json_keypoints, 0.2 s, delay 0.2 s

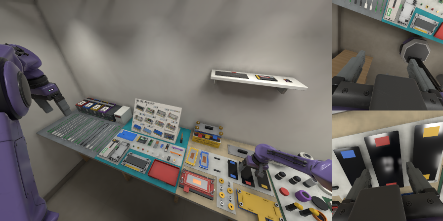R 562 -420 38, 0 0 -100, -14 -99 0, 79. L 416 568 468, 0 0 -100, 0 -100 0, 94. Base. Camera 135 18 765, 78 17 -60, 21 -98 0
{"right": {"points": [562.4, -420.7, 157.8, 569.0, -371.5, 37.9, 555.3, -469.3, 37.7]}, "left": {"points": [416.0, 568.3, 588.2, 416.0, 511.3, 468.2, 416.0, 625.3, 468.2]}, "base": [0.0, 0.0, 0.000]}

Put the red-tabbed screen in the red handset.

{"right": {"points": [562.2, -421.0, 138.9, 569.2, -371.9, 19.0, 555.4, -469.7, 18.9]}, "left": {"points": [415.9, 568.5, 588.1, 416.0, 511.5, 468.1, 416.0, 625.5, 468.1]}, "base": [-0.1, 0.0, 0.000]}
